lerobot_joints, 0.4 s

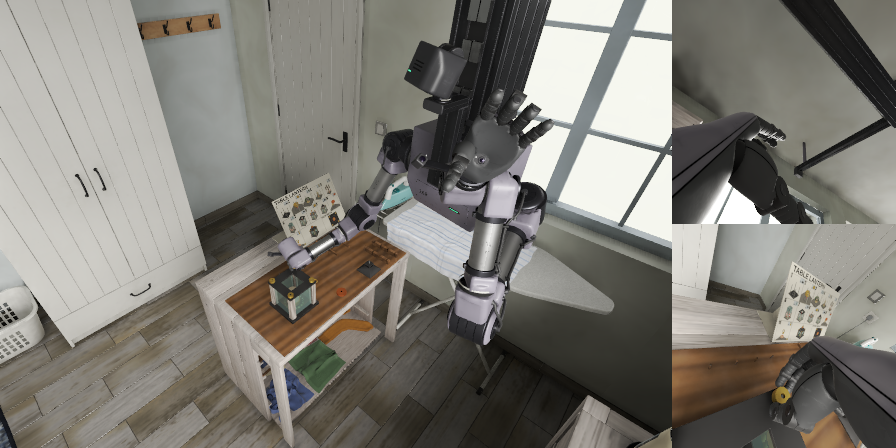R joints 6 17 65 -14 -94 126, 337 -513 175, 0 -1 -100, -64 -77 1, 20, tips 14 27 124, 22 62 125, 5 63 126, -12 42 56, -28 39 51. L joints 65 18 125 150 55 -150, 512 331 1127, 86 44 25, 36 -18 -91, 96, tips 15 12 123, 26 -105 124, 5 -106 125, -16 -106 122, -40 -102 103. Torso joints 760. Base. Camera 897 563 1322, -47 -64 -61, -80 60 0
{"right_j1.pos": 6.4, "right_j2.pos": 16.7, "right_j3.pos": 65.1, "right_j4.pos": -13.6, "right_j5.pos": -94.0, "right_j6.pos": 126.1, "right_grip.pos": 21, "right_thumb_x.pos": 14.5, "right_thumb_y.pos": 27.4, "right_thumb_z.pos": 124.1, "right_index_x.pos": 21.8, "right_index_y.pos": 61.9, "right_index_z.pos": 124.7, "right_middle_x.pos": 5.0, "right_middle_y.pos": 62.6, "right_middle_z.pos": 126.4, "right_ring_x.pos": -11.7, "right_ring_y.pos": 41.8, "right_ring_z.pos": 56.2, "right_little_x.pos": -27.5, "right_little_y.pos": 39.2, "right_little_z.pos": 51.2, "left_j1.pos": 65.2, "left_j2.pos": 18.1, "left_j3.pos": 124.9, "left_j4.pos": 150.3, "left_j5.pos": 54.6, "left_j6.pos": -149.9, "left_grip.pos": 100, "left_thumb_x.pos": 15.0, "left_thumb_y.pos": 12.0, "left_thumb_z.pos": 123.1, "left_index_x.pos": 25.9, "left_index_y.pos": -105.4, "left_index_z.pos": 124.4, "left_middle_x.pos": 5.0, "left_middle_y.pos": -106.2, "left_middle_z.pos": 125.3, "left_ring_x.pos": -16.1, "left_ring_y.pos": -106.3, "left_ring_z.pos": 121.7, "left_little_x.pos": -39.7, "left_little_y.pos": -102.0, "left_little_z.pos": 103.2, "t1.pos": 760.1, "forward.pos": 0.0, "left.pos": 0.0, "turn_left.pos": 0.0}

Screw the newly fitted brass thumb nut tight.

{"right_j1.pos": -7.3, "right_j2.pos": 18.2, "right_j3.pos": 78.7, "right_j4.pos": -20.1, "right_j5.pos": -72.8, "right_j6.pos": 96.8, "right_grip.pos": 34, "right_thumb_x.pos": 14.8, "right_thumb_y.pos": 20.7, "right_thumb_z.pos": 124.2, "right_index_x.pos": 22.8, "right_index_y.pos": 68.4, "right_index_z.pos": 124.8, "right_middle_x.pos": 5.0, "right_middle_y.pos": 70.1, "right_middle_z.pos": 125.4, "right_ring_x.pos": -11.7, "right_ring_y.pos": 40.8, "right_ring_z.pos": 59.7, "right_little_x.pos": -27.5, "right_little_y.pos": 38.7, "right_little_z.pos": 54.7, "left_j1.pos": 65.2, "left_j2.pos": 18.1, "left_j3.pos": 124.9, "left_j4.pos": 150.2, "left_j5.pos": 54.6, "left_j6.pos": -149.9, "left_grip.pos": 100, "left_thumb_x.pos": 15.0, "left_thumb_y.pos": 12.0, "left_thumb_z.pos": 123.1, "left_index_x.pos": 25.9, "left_index_y.pos": -105.4, "left_index_z.pos": 124.4, "left_middle_x.pos": 5.0, "left_middle_y.pos": -106.2, "left_middle_z.pos": 125.3, "left_ring_x.pos": -16.1, "left_ring_y.pos": -106.3, "left_ring_z.pos": 121.7, "left_little_x.pos": -39.7, "left_little_y.pos": -102.0, "left_little_z.pos": 103.2, "t1.pos": 760.1, "forward.pos": 0.0, "left.pos": 0.0, "turn_left.pos": 0.0}
